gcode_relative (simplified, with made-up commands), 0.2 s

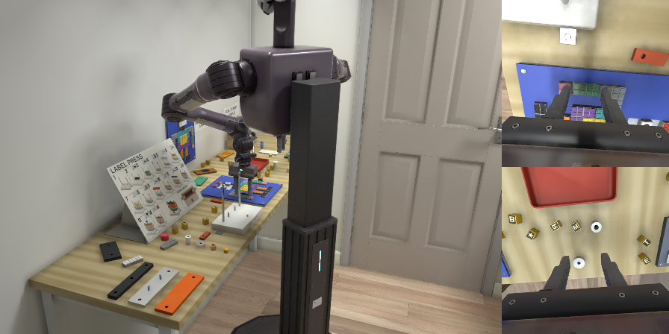R 473 -379 112, 0 0 -100, 51 -86 0, 47. L 285 -6 38, 0 0 -100, 86 51 0, 47. Base. Camera -1095 1026 766, 74 -58 -34, -61 -79 1

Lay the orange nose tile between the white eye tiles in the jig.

T2 G91 G1 X8.6 Y3.9 Z20.5 A0.5 B0.3 C0.0 S47.2
